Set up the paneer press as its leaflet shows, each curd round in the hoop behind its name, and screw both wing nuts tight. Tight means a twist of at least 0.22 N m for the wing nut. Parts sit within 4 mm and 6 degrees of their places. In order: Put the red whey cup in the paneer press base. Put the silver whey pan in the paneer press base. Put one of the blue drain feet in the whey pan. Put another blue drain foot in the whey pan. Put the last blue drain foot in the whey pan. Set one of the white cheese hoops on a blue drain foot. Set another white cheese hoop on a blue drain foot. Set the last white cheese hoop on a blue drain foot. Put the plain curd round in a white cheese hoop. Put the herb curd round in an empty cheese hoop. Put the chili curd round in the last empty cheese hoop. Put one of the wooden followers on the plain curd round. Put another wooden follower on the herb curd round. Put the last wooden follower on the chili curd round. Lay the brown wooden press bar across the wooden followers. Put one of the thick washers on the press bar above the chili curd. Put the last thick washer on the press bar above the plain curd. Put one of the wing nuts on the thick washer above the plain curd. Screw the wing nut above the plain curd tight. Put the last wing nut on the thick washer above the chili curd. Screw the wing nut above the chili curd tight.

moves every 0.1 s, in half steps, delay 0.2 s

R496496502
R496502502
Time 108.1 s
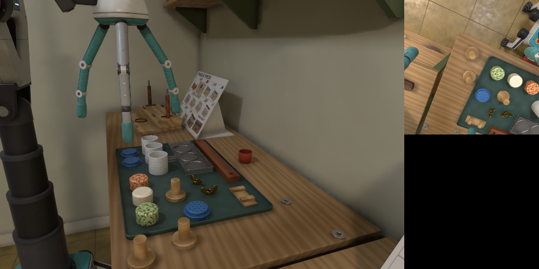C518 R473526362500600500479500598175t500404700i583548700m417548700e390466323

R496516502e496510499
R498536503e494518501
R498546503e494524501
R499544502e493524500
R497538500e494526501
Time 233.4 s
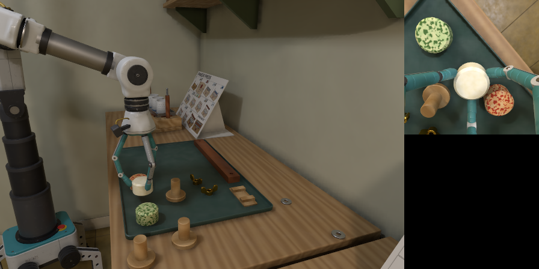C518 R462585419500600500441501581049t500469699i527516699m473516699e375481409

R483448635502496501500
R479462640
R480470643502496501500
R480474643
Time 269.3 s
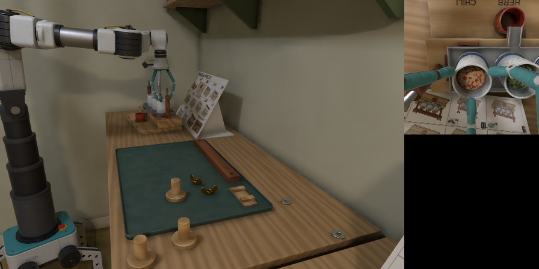C518 R453565598501600501507499600059t500463700i531518699m470517699e435497507

Rm500500501
Rm501499500
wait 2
R497480500m501500500
R497458498
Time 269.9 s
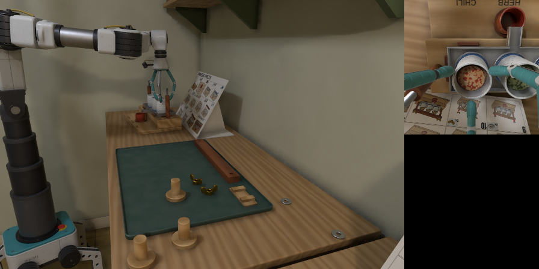C518 R453565598501600500507500600063t500462700i532518699m467519699e435497507

R498424486
R501400467t500503499i498499500m502499500
R509396435t500509499i493496500m507496500
R513408406t500512500i490494500m510494500e502462418
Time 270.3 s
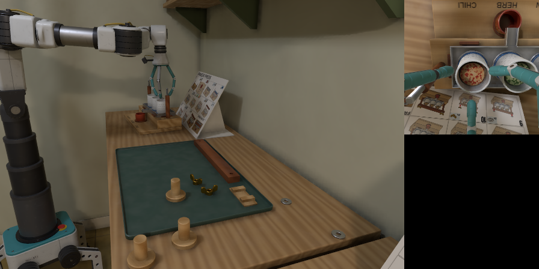C518 R453558597501600501507499600062t500462700i532518699m467519699e436495507

R518438381t500501500i499500500m501499500e498472396
R520464367t500502499i496498499m504498499e491486381
R521492360t500502500i498499500m502499500e485498376
R521506360e477504376
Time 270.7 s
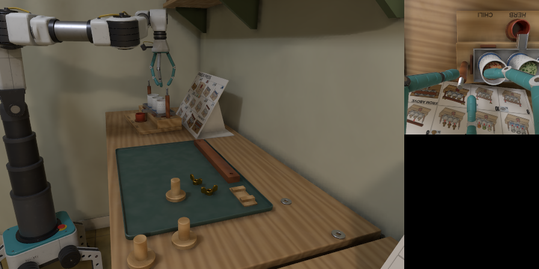C518 R456544581501600501507499600047t500470699i526515699m474515699e436488495

R521514360t500503501i497498501m503498501e471506379
R519518362t500502500i497498500m503498500e464506381
R519520362t500502499i496498499m504498499
R519520362t500501500i499500500m501500500
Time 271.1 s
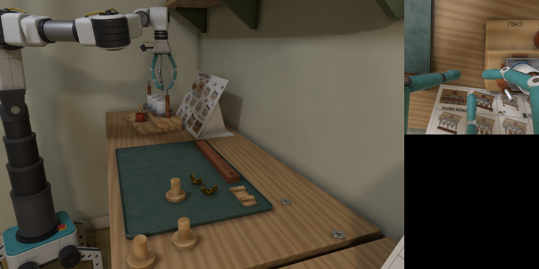C518 R461545557501600501507499600038t500474700i522513699m478513700e433488473

R521520360i501501500
R521520360
R521520360
R521520360
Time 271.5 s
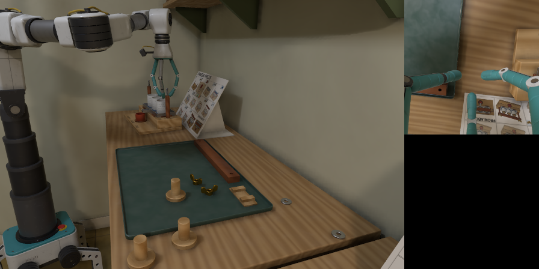C518 R465549534501600501507499600035t500476699i521512699m479512699e425489454

R521520360
R521520360
R519520362
R521520360
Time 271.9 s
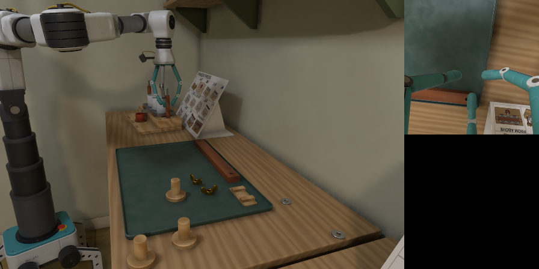C518 R469553510500600501507499600036t500476699i521512699m479513700e415488438

R519520362
R521520360
R521520360e451492458
R521520360e457496464
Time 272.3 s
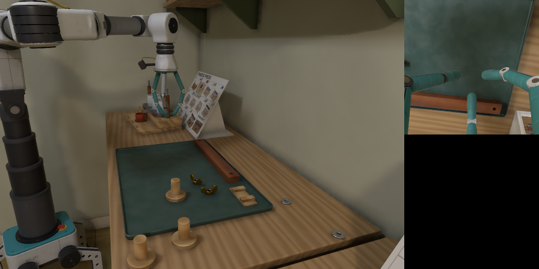C518 R473557486500600501507499600036t500476699i521512699m479513700e404486426

R521520360
R521520360
R519522362497500500500
R519526362
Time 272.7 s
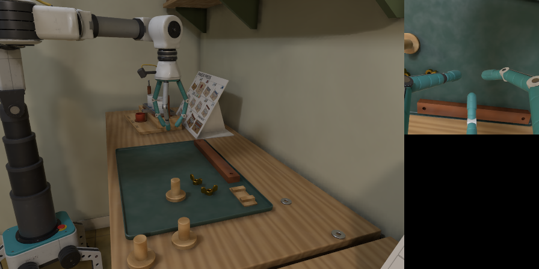C518 R477561463500600501507499600036t500476699i521512699m479513700e396485420

R518534363
R518542368
R517556379
R515568396
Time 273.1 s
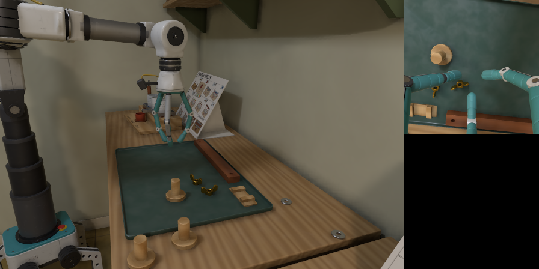C518 R481566439499600500507500600036t500476699i521512699m479513700e392484417

R511568429
R503558461
R499534484
hold
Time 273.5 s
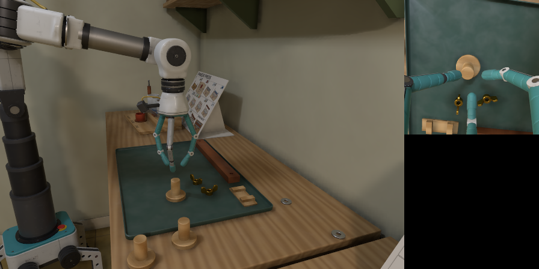C518 R485578423499600500507500600036t500476699i521512699m479513700e393484418

hold
R496498502
hold
hold
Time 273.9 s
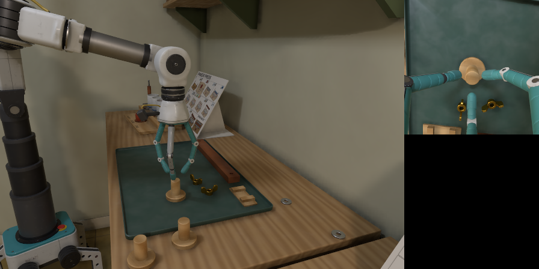C518 R485581421500600500507500600036t500476699i521512699m479513700e394485419

hold
hold
R496496502
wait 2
R498504503
R498512503
R498524503
R496532502
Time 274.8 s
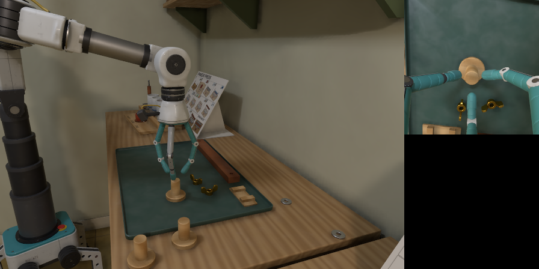C518 R485582422500600500507500600036t500476699i521512699m479513700e394485419

R496532502
R496526502
R497516500
R497510500t500503500i498499500m502498500
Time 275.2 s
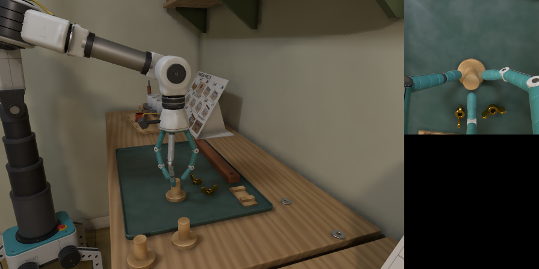C518 R485587422500600500507500600036t500476699i521512699m479513700e395485420

Rt500505500i497498500m504497500
R496502502t500505500i497498500m504497500
Rt500505500i497498500m504497500
Rt500505500i497498500m504498500
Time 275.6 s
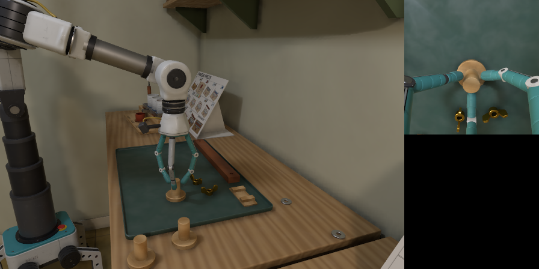C518 R485589422500600500507500600029t500480699i519511699m482510700e396486420

Rt500505500i497498500m505498500
Rt500500499i501500500m501500500
Rt500504499i495497499m506496498
Rt500508497i490494496m511493495
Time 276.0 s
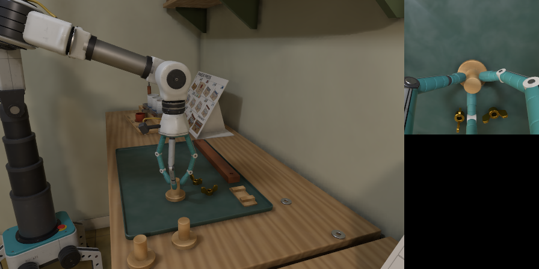C518 R485589422500600500507500600023t500484700i517510699m485509700e396486420

Rt500512496i485492494m514491494
Ri486492495
R496488502
R496472502t500510497
R492450521e491504491
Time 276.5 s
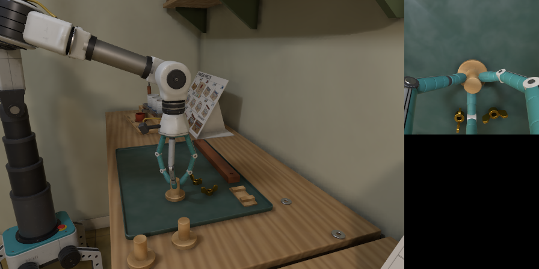C518 R485590422500600500507500600021t500485699i516510699m486508699e396486420

R484432550
R477426584
R471432610
R468446625
